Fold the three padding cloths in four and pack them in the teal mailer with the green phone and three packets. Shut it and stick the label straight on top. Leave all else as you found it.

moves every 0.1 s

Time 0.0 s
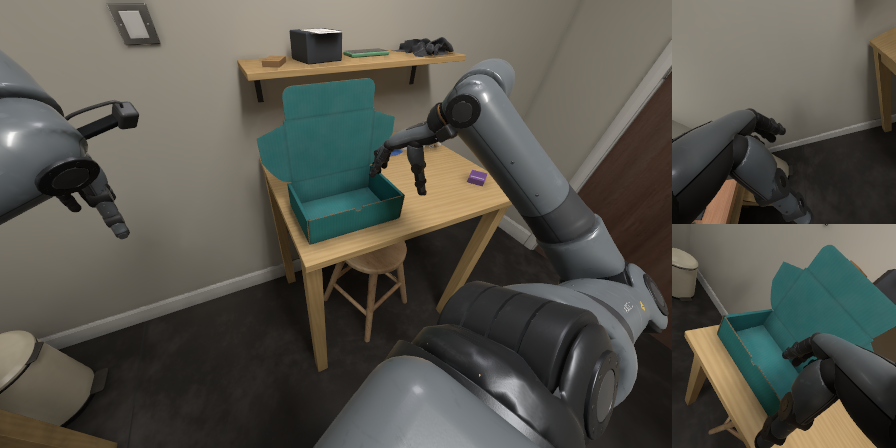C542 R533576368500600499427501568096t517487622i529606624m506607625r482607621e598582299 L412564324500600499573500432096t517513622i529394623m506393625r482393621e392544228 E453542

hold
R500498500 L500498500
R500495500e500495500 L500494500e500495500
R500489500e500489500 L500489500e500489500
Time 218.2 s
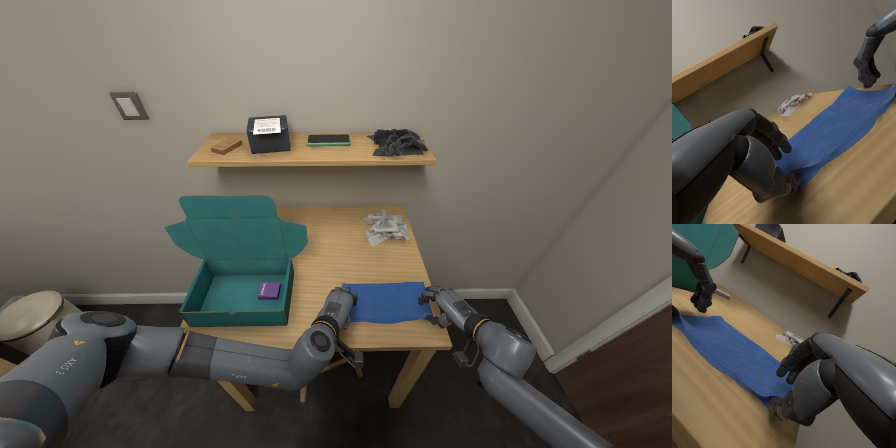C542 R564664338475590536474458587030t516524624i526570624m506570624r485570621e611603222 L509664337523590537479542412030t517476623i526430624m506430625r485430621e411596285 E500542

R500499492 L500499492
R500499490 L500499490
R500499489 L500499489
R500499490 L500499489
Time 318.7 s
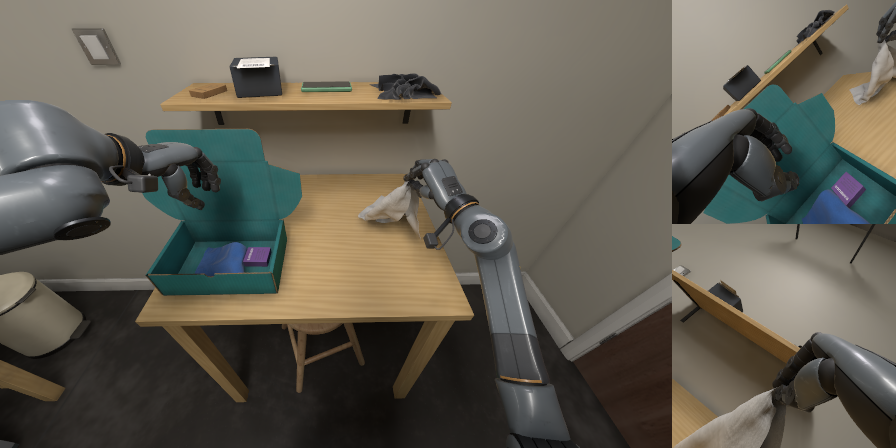C542 R544584379470550581482413547000t514539624i524550625m506552625r487548621e574624254 L438571344506597525476526407026t517474624i525432625m506432625r485432621e377531235 E500542

R500498500 L500498500
R500492500e502492500 L500492500e500493500
R500485500e502484500 L500486500e500485500
R500480499e501480500 L500480499e500480500
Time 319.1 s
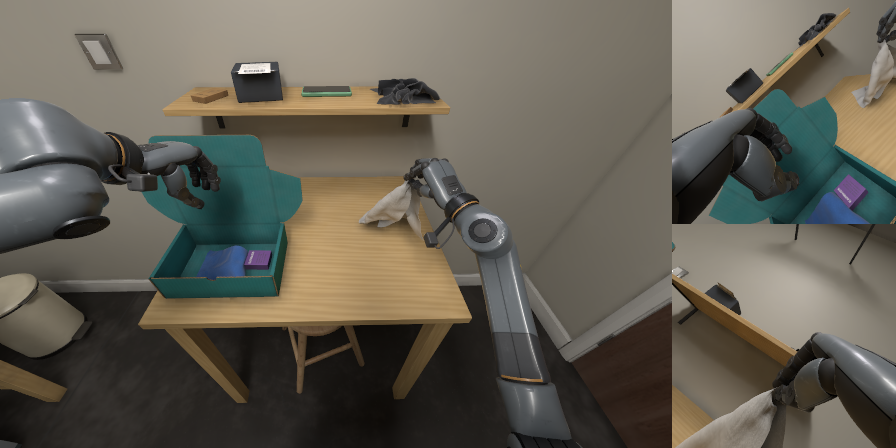C542 R544583379470550581482413547000t514539624i524550625m506552625r487548621e574624255 L438571344507597525476526407026t517474624i525432625m506432625r485432621e377532235 E500542

R500476499e500479502 L500476499e500479500
R500474500e500479503 L500474500e500479500
R500477500e499480502 L500477500e500480500
R500480500e499480500 L500480500e500480500
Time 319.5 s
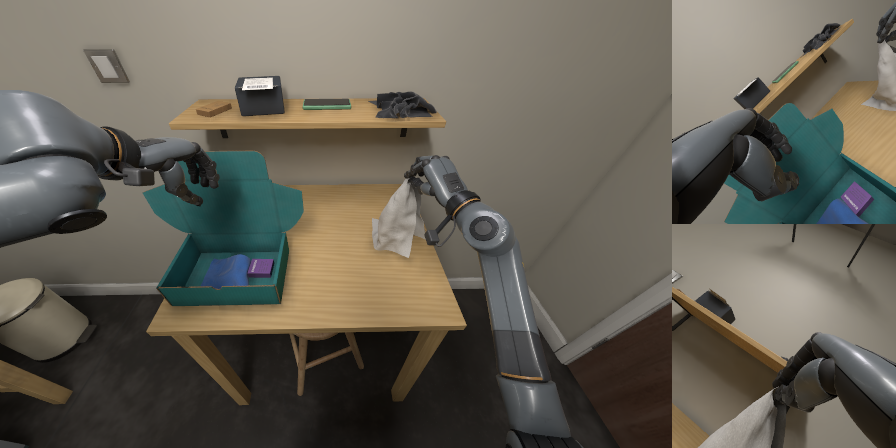C542 R544582379470550581482413547000t514539624i524550625m506552625r487548621e574624255 L438569344506597525476526407026t517474624i525432625m506432625r485432621e377531235 E500542

R500480499e500479500 L500480500e500479500
R500479499e500479500 L500480500e500479500
R500479500e500479500 L500480499e500480500
R500480500e500479500 L501479500e500479500
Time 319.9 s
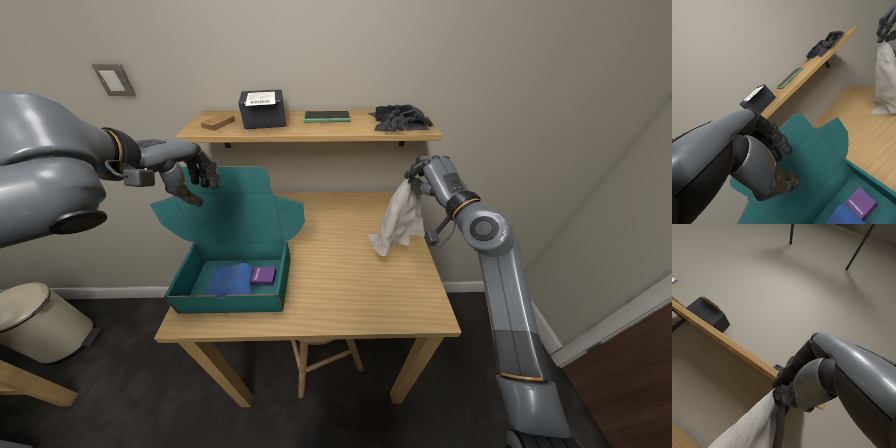C542 R544582379470550581482413547000t514539624i524550625m506552625r487548621e574624255 L438569344507597525476526407026t517474624i525432625m506432625r485432621e377532235 E500542

R499480500e500479500 L500479500e500479500
R500480500e500479500 L500480500e500480500
R500479500e500479500 L500479500e500480500
R500480500e500479500 L500480500e500479500
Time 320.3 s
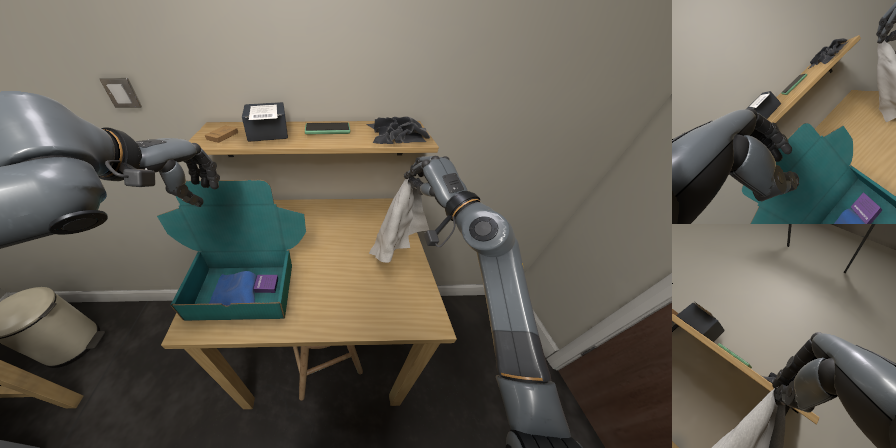C542 R544582379470550581482413547000t514539624i524550625m506552625r487548621e574624255 L438569344507597525476526407026t517474624i525432625m506432625r485432621e377532235 E500542

R500482500e501479499 L500482500e500479500
R500488500e501482497 L500488500e500481500
R500494499e500490498 L500494500
hold
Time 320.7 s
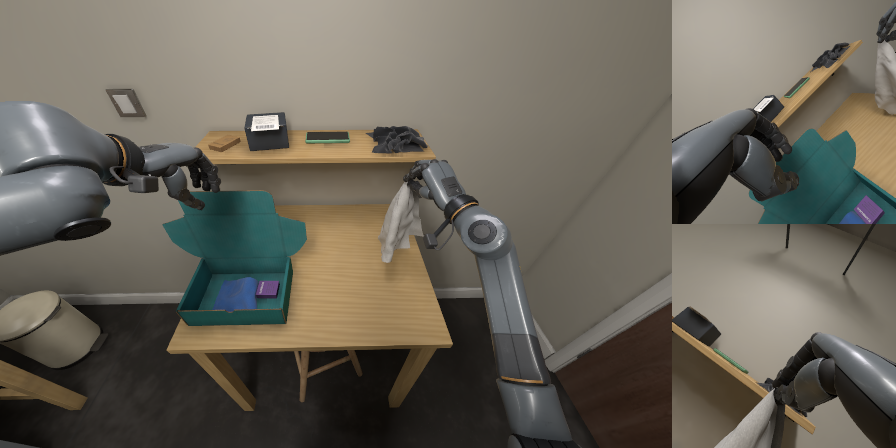C542 R544584379470550581482413547000t514539624i524550625m506552625r487548621e574623254 L438571344506597525476526407026t517474624i525432625m506432625r485432621e377530235 E500542

hold
L500499500
hold
hold
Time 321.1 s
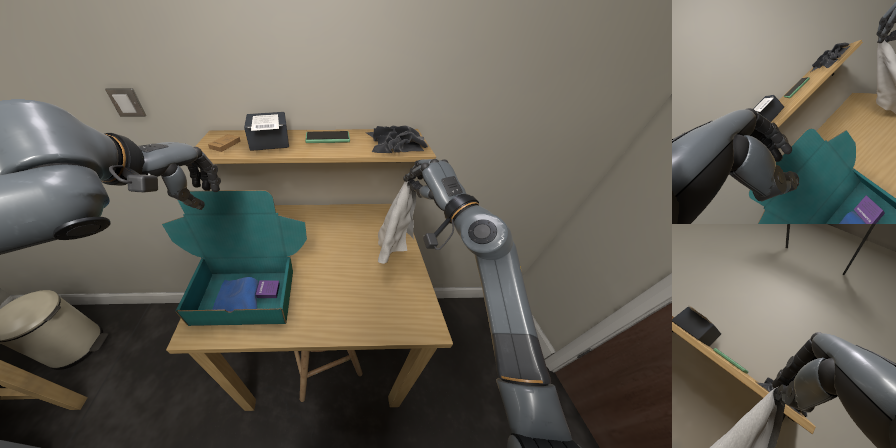C542 R544584379470550581482413547000t514539624i524550625m506552625r487548621e574623254 L438571344506597525476526407026t517474624i525432625m506432625r485432621e377530235 E500542

hold
hold
hold
hold
